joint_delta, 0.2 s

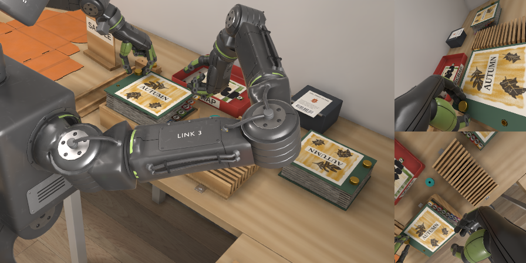R joints 118 57 -101 102 127 -82 132, 433 -156 1021, -6 89 -46, 3 -46 -89, 21, tips 15 29 124, 24 64 125, 6 65 125, -10 40 66, -21 39 60. L joints 102 41 -97 105 86 -53 22, 504 77 914, 1 0 -100, -70 71 0, 27, tips 15 -25 125, 24 -68 126, 6 -67 125, -10 -40 65, -22 -39 58. Torso joints 306. Base. Camera -381 -716 1632, 66 43 -62, 59 -80 7

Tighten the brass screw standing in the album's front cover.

R502499501498501498500499t500500500i500500499m500500500r500500499l500500500 L551467450548366435829501t500500500i499499500m500499501r500500500l501500502 T499 B500500500
